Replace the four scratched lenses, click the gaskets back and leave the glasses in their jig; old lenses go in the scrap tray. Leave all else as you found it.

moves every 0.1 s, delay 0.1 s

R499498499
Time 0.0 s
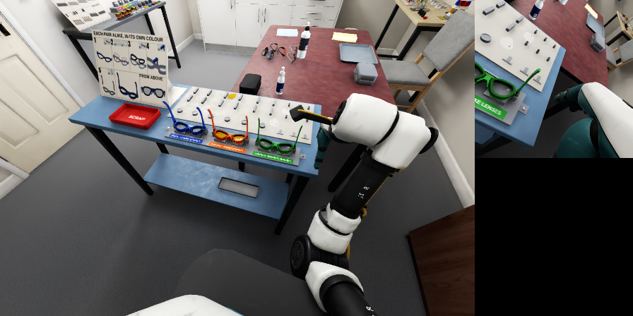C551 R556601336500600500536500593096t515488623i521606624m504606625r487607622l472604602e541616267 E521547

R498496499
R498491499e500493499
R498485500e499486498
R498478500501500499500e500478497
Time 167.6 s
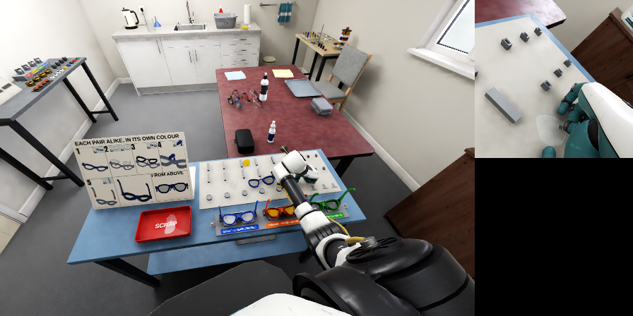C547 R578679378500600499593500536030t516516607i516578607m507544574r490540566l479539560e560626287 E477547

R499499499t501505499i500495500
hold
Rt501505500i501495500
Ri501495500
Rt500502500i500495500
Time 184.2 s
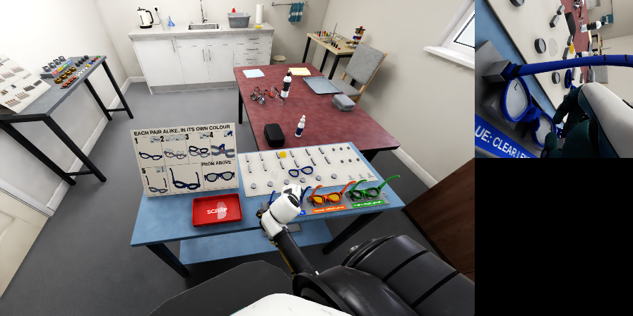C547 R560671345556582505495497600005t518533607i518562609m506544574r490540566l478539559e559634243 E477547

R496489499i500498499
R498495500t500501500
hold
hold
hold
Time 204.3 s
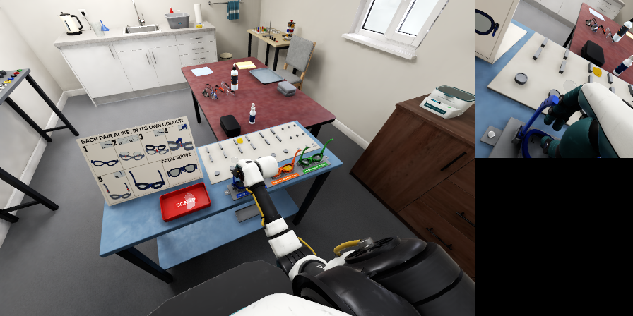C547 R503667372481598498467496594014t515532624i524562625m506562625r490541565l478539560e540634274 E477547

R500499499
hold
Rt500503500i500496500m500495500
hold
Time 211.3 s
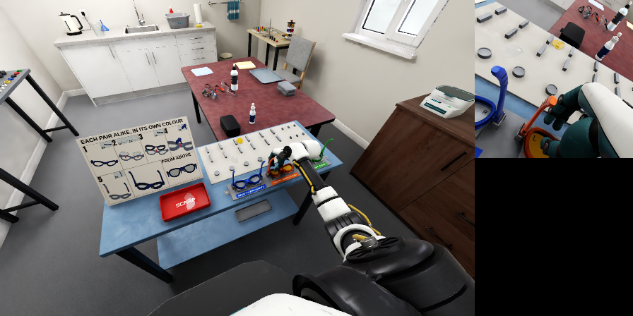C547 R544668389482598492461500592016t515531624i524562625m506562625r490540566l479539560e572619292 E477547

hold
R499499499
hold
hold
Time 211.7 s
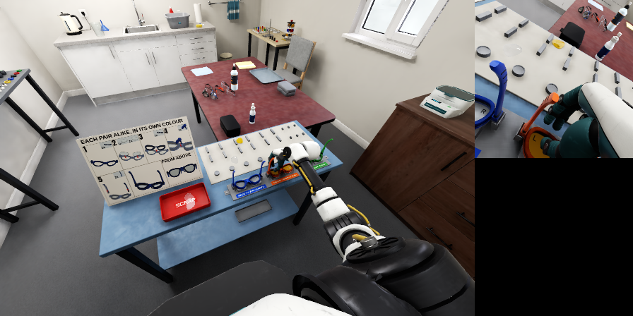C547 R544669390482598492460500592016t515531624i524562625m506562625r490540566l479539560e571619292 E477547

R499499499
R499501499
R499503499
R500504499
R500504499
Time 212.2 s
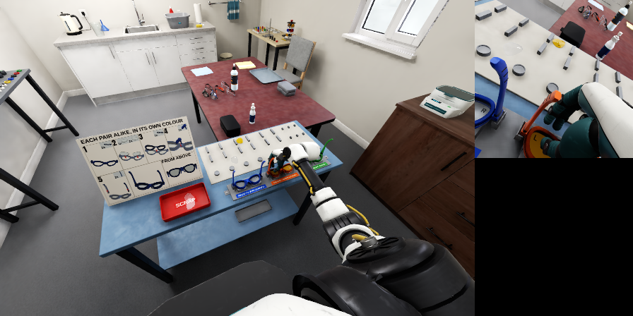C547 R543669390482598492461500592016t515531624i524562625m506562625r490540566l479539560e571619292 E477547

R499504499
R499498499
Rt499501500
hold
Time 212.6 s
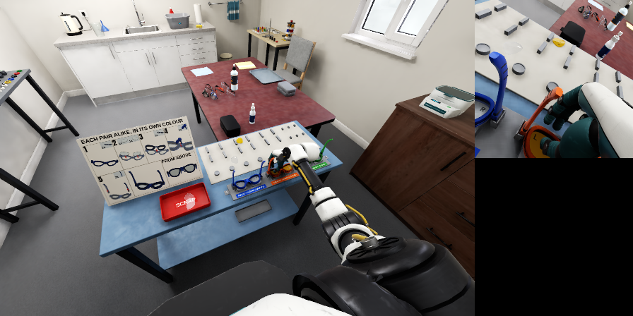C547 R544670390482598493460500592016t515531624i524562625m506562625r490540566l479539560e570619293 E477547

hold
R499498498
hold
Rt500505500i500495500m500496500
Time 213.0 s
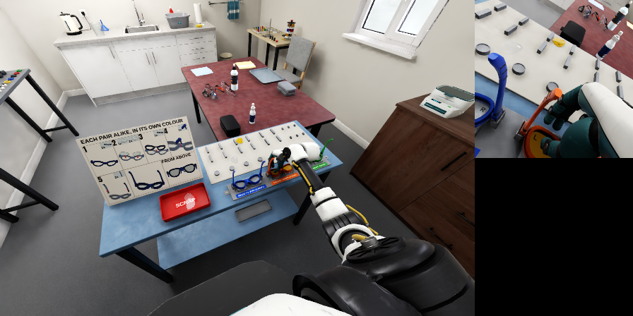C547 R544670390482598492461500592016t515531624i524562625m506562625r490540566l479539560e570619292 E477547

hold
Rt500505500i500495500m500496500
Rt500505500i500495500m500496500
Rt500505500i500495500m500496500
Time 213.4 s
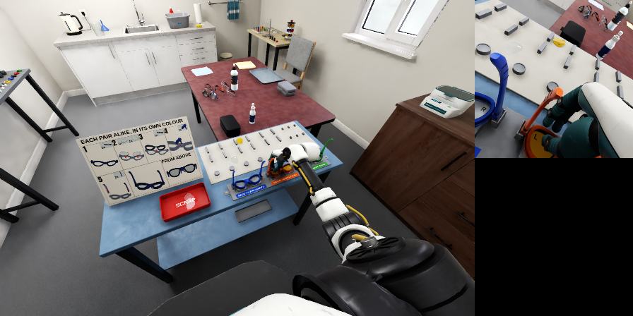C547 R544670390482598492461500592007t515536624i524558625m506558625r490540566l479539560e570619292 E477547

Rt500505500i500494500m500496500
R499500499t500500499i499499499m500495500
R498502499t501506498i499496498m500499499
R498504498t502516495i498493497m499496497r500500498l500501498
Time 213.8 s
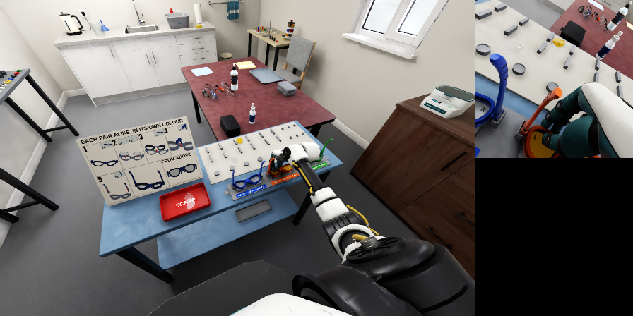C547 R544670390482598493461500592002t515537625i525554626m507554626r490540566l479539560e570619292 E477547

Rt503525491i497489496m499493495r500500497l501500497
R498505498t503526489i497488495m499491495l501500497
Rt503524490i497487495r500500497l501500497
Rr500500497
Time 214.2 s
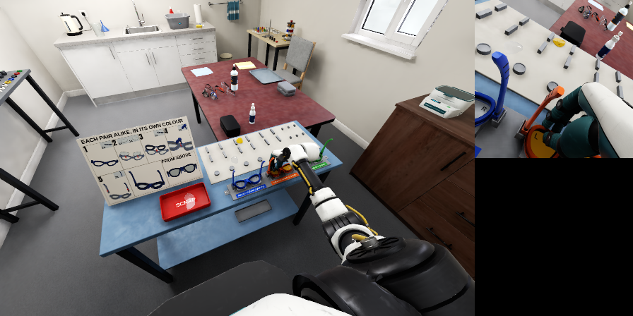C547 R544670390482598493460500592000t515539625i524554626m506554624r490540563l479539557e570619293 E477547

R498505499500500500500l500500498
Rr500500497l500500498
hold
Rr500501497l500501498
hold
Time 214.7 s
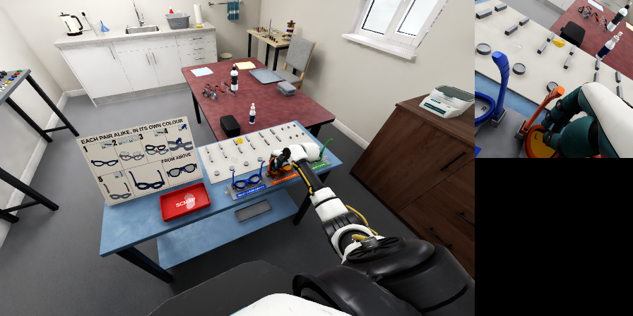C547 R544670390482598493460499592000t515539624i525554626m506554624r490540560l479539554e570619293 E477547

hold
Rr499501499l500501499
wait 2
R498505499501500500500r500501499l500501499
R498505499503500501500
R498505498504500502500
R498505498504500502500
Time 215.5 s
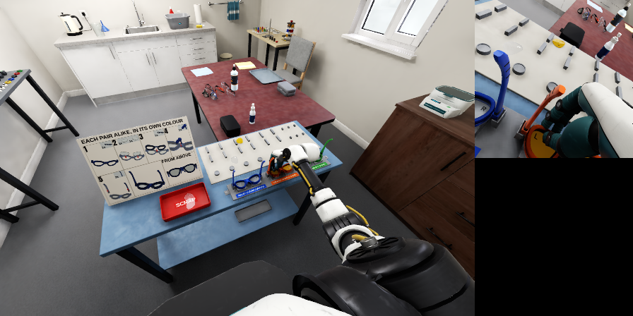C547 R544670390482598495460498592000t515539625i525554626m506554624r490542556l478542551e571620292 E477547

R498505498504500502500
R498505498505500502500
R498505498504500502500
hold
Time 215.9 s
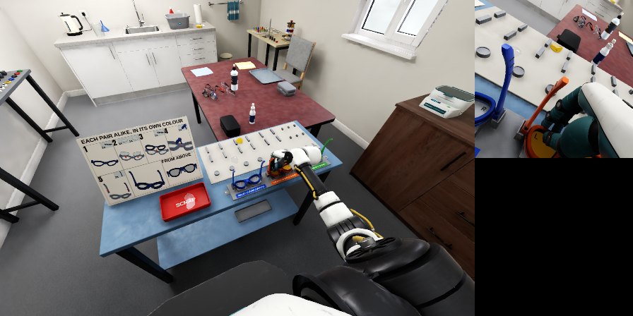C547 R544670390479598500460491591000t515539624i525554626m506554625r490542556l478542551e573620289 E477547

hold
R498495500
R497491501
R496487506
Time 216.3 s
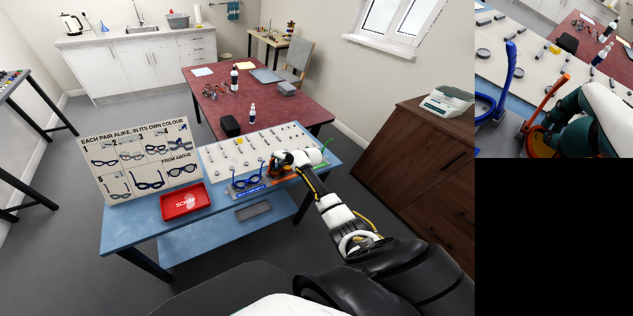C547 R544670390478598502460490591000t515540624i525554626m506554625r490542556l478542551e574620288 E477547

R493488512
R490490521
R487494527
R488496526
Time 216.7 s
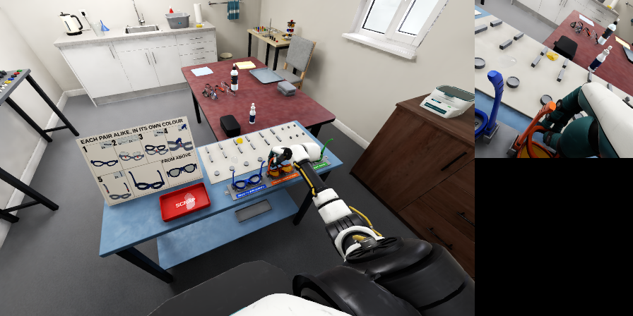C547 R541666394478598502460489591000t514540624i525554626m506555625r490542556l478542551e571619292 E477547

R490497520
R495497510i496487494r500501499
hold
hold
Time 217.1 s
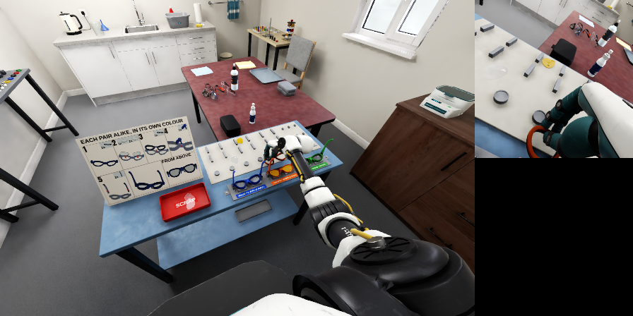C547 R538665402478597502460489591000t514540624i525554626m506555625r490542556l478542551e563617300 E477547

R499498498
R499498499
B500498501
B500492504
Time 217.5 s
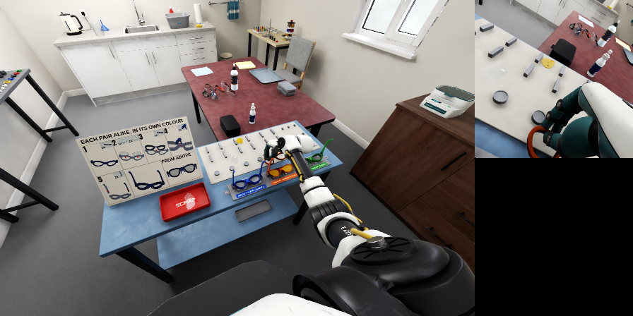C547 R538665403478598502460489591000t514540624i524553625m506555625r490543556l478542551e562617300 E477547

B501484509
B502476515
B502468519
B502462522
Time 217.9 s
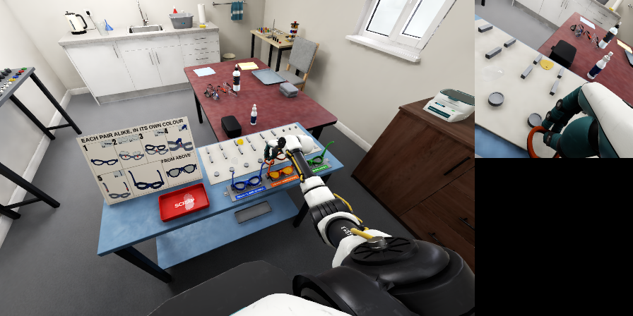C547 R539665403478598502460489591000t514540624i524553625m506555625r490543556l478542551e564617302 E477547

B503457526
B504453528
B504450529
B503450530
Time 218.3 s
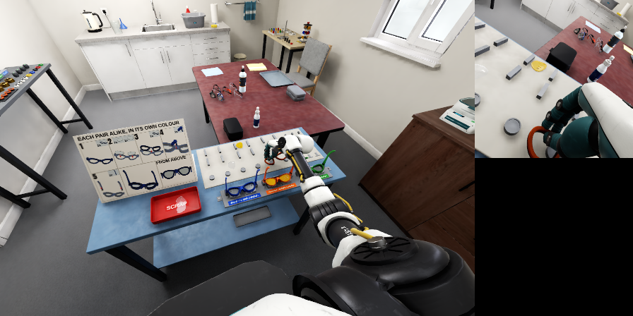C547 R538665403478598502461489591000t514540624i524553625m506555625r490543556l478542551e563617301 E477547

B503451530
B504453528
B503456526
B503462523
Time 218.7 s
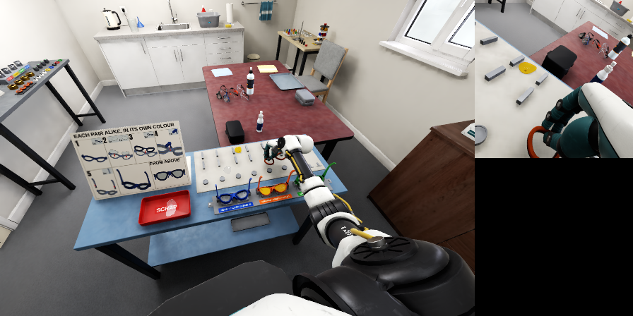C547 R537665403478598502460489591000t514540624i524553625m506555625r490543556l478542551e562617300 E477547

B502468519
B502475514
B501483510
B500492505
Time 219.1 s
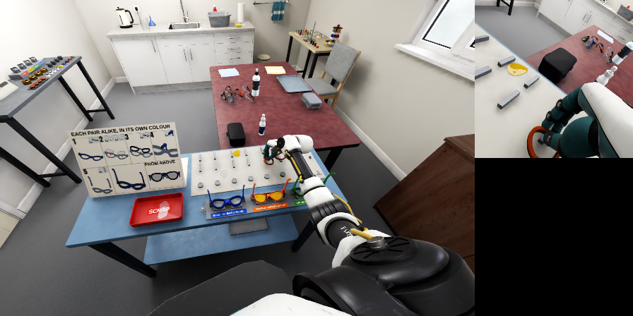C547 R537665402478598502460489591000t514540624i524553625m506555625r490543556l478542551e561617299 E477547

hold
hold
hold
hold
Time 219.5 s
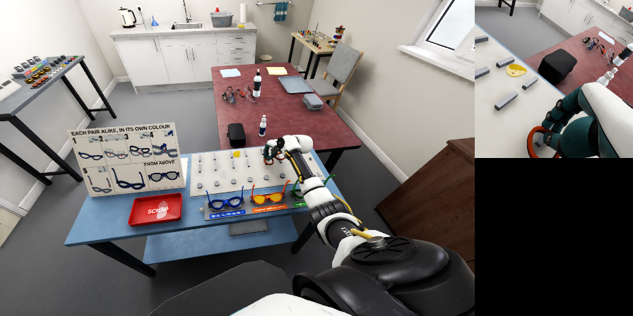C547 R537665402478598502460489591000t514540624i524553625m506555625r490543556l478542551e562617300 E477547

hold
hold
hold
hold
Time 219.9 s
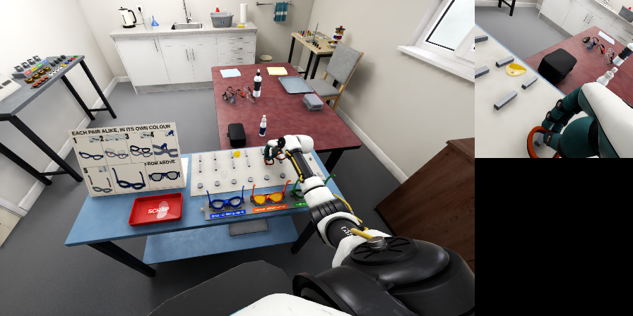C547 R538665403478598502460489591000t514540624i524553625m506555625r490543556l478542551e562617300 E477547

hold
hold
R510499498500503500500
R522501497500506500500
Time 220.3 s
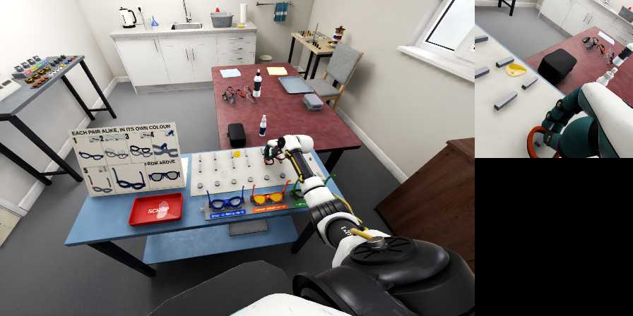C547 R538665403478598502460489591000t514540624i524553625m506555625r490543556l478542551e562617300 E477547

R536504496500509500500
R543505495500511500500
R546505494500512499500
R544505494500512499500
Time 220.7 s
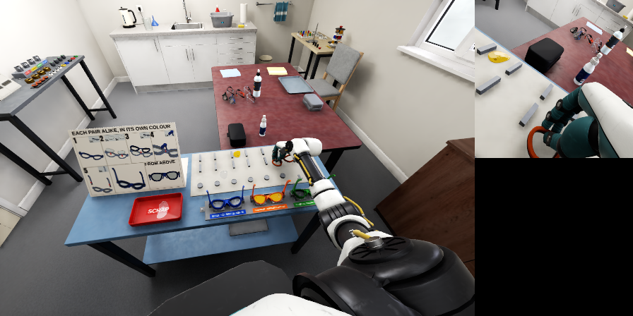C547 R550667402478598504471490595000t514540624i524553625m506555625r490543556l478542551e570616297 E477547

R534504496500509499500
R524503497500506500500
R511500498500503500500
R504499498
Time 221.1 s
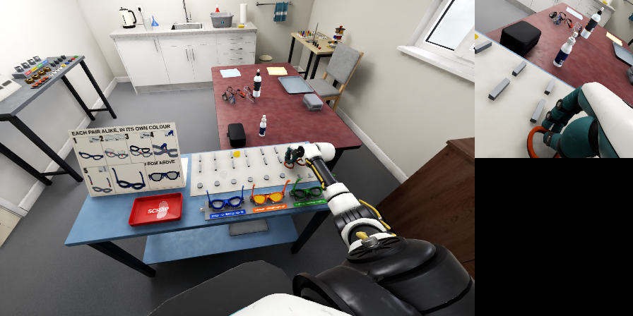C547 R564669401479598507483490598000t514540624i524553625m506555625r490543556l478542551e577614294 E477547

hold
hold
R499498499
R499500499499502499500
R499503500496505499500
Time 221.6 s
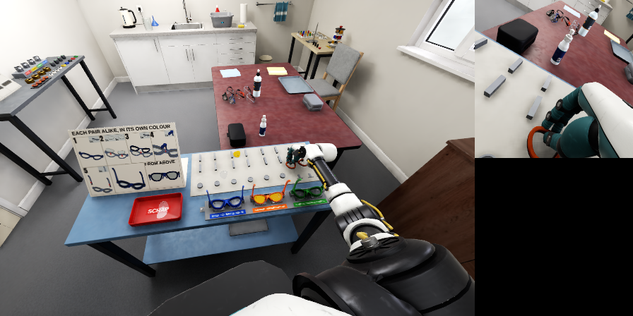C547 R566670401480598507484490598000t514540624i524553625m506555625r490543556l478542551e577614294 E477547

R499505500494507498500
R499505500494507498500
R499504499496505498500
R499501499498503499500
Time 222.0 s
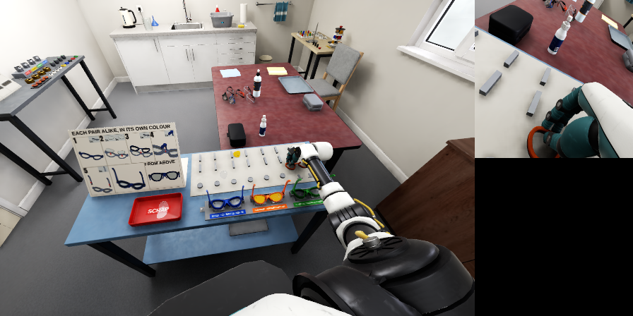C547 R566672401482598501493498600000t514540624i524553625m506555625r490543556l478542551e574615296 E477547

hold
hold
R500498499
R500499499
R500501499
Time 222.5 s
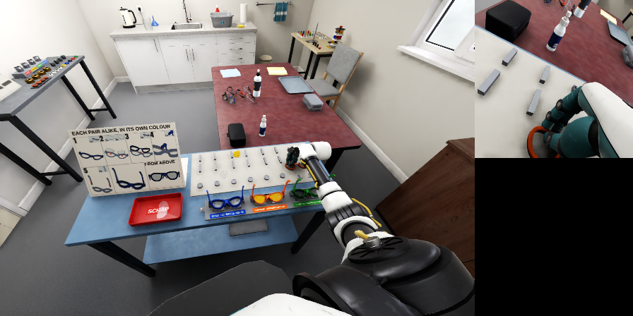C547 R566673401483599500495499600000t514540624i524553625m506555625r490543556l478542551e572615297 E477547

R499502499t505522491m499489495
R499502499
hold
hold
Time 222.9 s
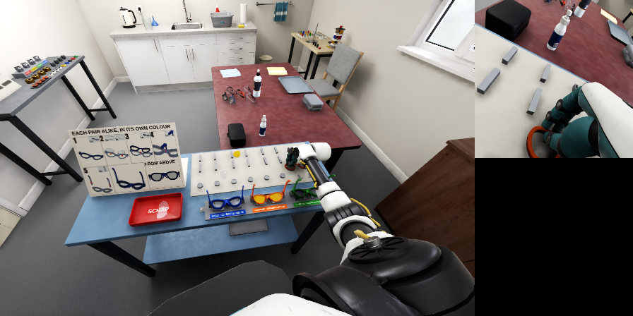C547 R566674401483599500495499600000t514540624i524554626m505554625r490543556l478542551e572615297 E477547

hold
Rt502512496i498493497m500495497
Rt500499500i500499500m500499500
Rt500498500i500502500m500502500
Rt500496500i500504500m500504500
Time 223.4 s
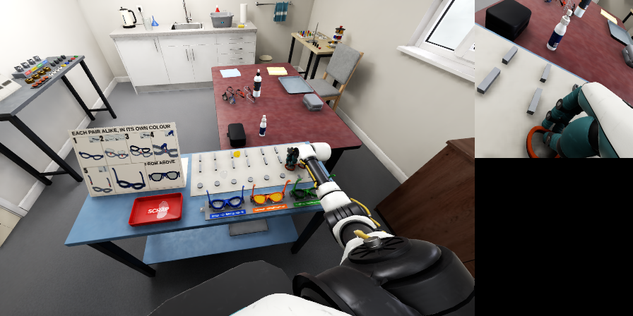C547 R566674401483599500495499600001t514539625i524554626m505555625r490543556l478542551e572615297 E477547

Rt501493500i500510500m500509500r500499502l500499501
Rt501493500i500508500m501510501r500498506l501497503
R499498499t501496500i500504500m501509501r500499504l500499504
Rm502506501r500497504l500499503
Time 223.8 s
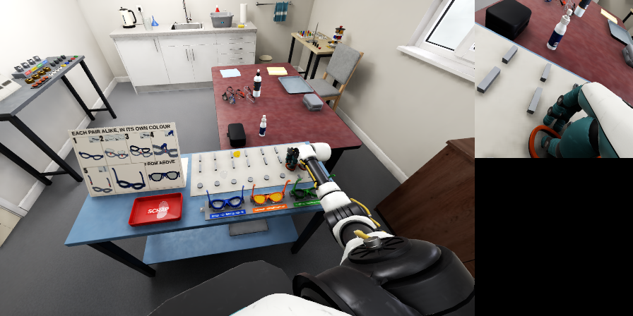C547 R566674401483599500495499600015t515532625i524562626m505562625r490542558l478541552e571615297 E477547

Rr500499505l500501504
Rl501499504
Rl501499504
Rr500500502
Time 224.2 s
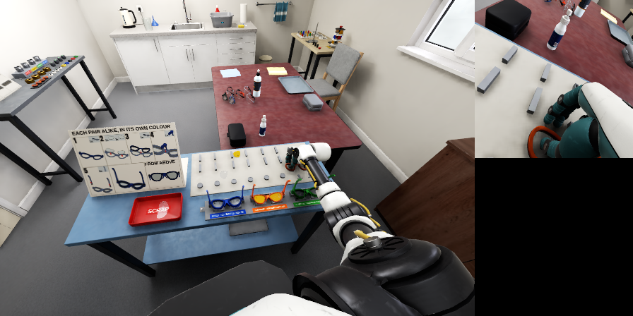C547 R566674401483599500495499600019t515531625i524563626m507567625r490540564l478540557e572615297 E477547

Rr500500501
R499497499t500494500i500506500m500507500
R499490498t500482500i500518500m500521500
R500481498
R500478498m499508500
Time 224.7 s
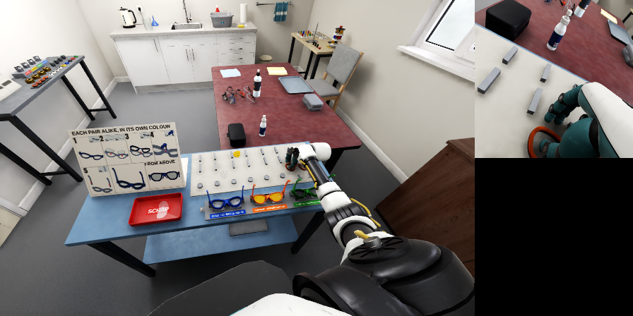C547 R566673401483599500495499600033t515524625i524569626m507575626r490540566l479539559e572615296 E477547

R498480497500499501500m499498500
R492485492501498501500i500501500
R484490485501497500500m500497500
R471494475501497500500
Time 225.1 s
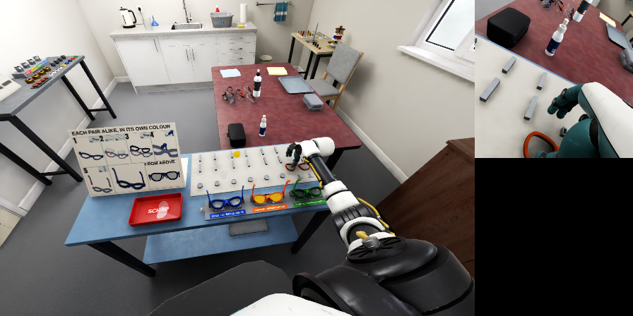C547 R565666400482598501494498600054t515513625i524581626m506583626r490540566l479539559e576614294 E477547

R462495468501496501500
R456495463501495501500
R454495461501495501500
R454496461501495501500
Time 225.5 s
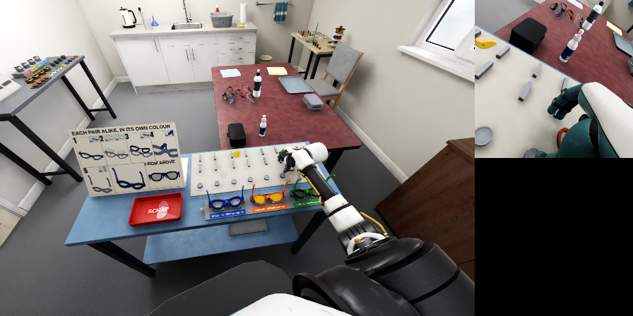C547 R552664388482598502488496599053t515513625i524581626m506581626r490540566l479539559e578620284 E477547

R454496461501495501500
R454496462501494500500
R455496461500494500500
R463498459500495501500
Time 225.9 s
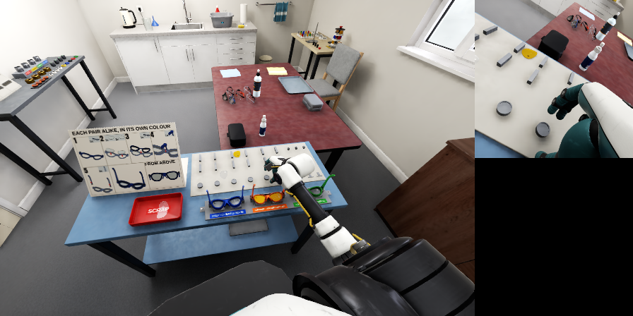C547 R534663373481598502481494598053t515513625i524581626m506581626r490540566l479539559e572627272 E477547

R473500457501495501500
R486503457501495501500
R497505462501496501500
R501508474
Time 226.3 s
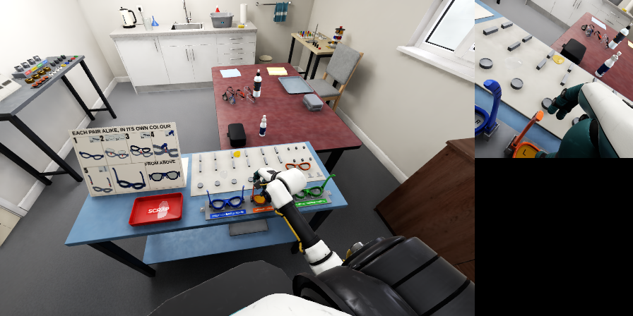C547 R523663356481598502475493596053t515513625i524581626m506581626r490540566l479539559e566632258 E477547

R501510486500498500500
R499507496
hold
R498500501
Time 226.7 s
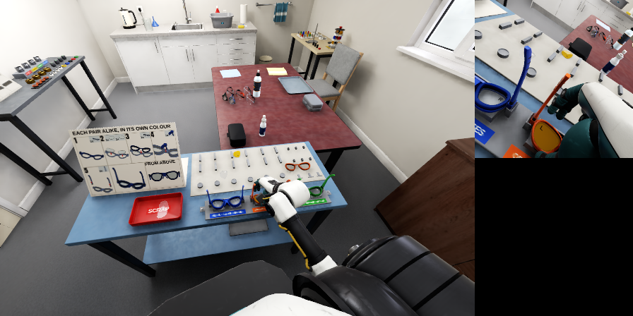C547 R523667349480598502472492596053t515513625i524581626m506581626r490540566l479539559e568631251 E477547

hold
hold
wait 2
R498499501
hold
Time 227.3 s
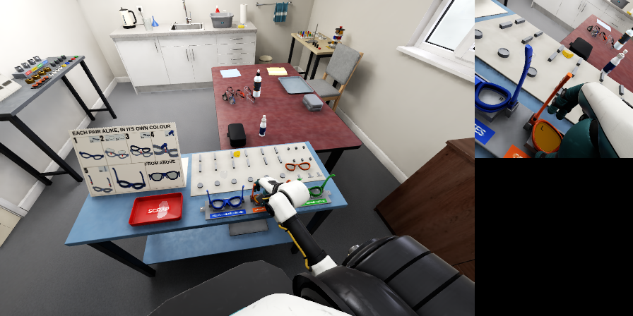C547 R523667349480598502472492596053t515513625i524581626m506581626r490540566l479539559e568631251 E477547

hold
hold
R499505500
R499510500499501499500
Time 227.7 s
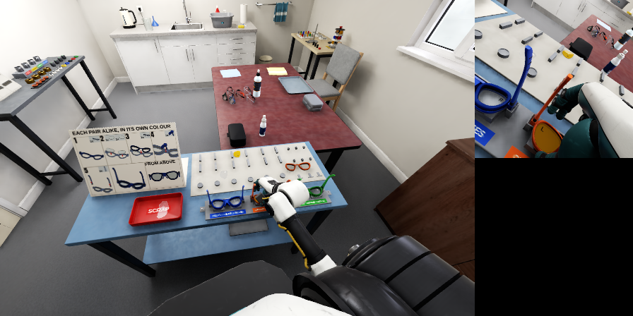C547 R523667349480598502472492596053t515513625i524581626m506581626r490540566l479539559e568632251 E477547

R499512500
R499509500
R499505500
hold
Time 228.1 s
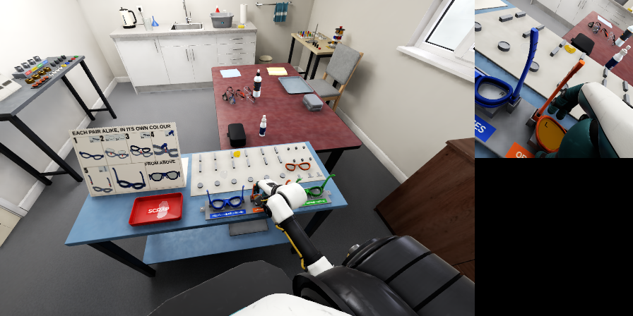C547 R523672349481598501473493596053t515513625i524581626m506581626r490540566l479539559e566632250 E477547

hold
Rt500505500i500495500m500495500
hold
Ri500494500m500495500
Rt500504500i500494500m500495500
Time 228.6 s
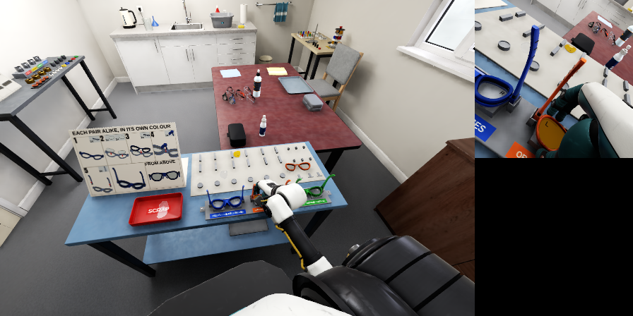C547 R523672349481598501473493596046t515516625i524577626m506577626r490540566l479539559e566632250 E477547

Rt500504500i500494500m500495500
Rt500499500i500499500m500495500
Rt500503499i499496499m500498499
Rt501511498i499493498m500496498r500501498l500500499
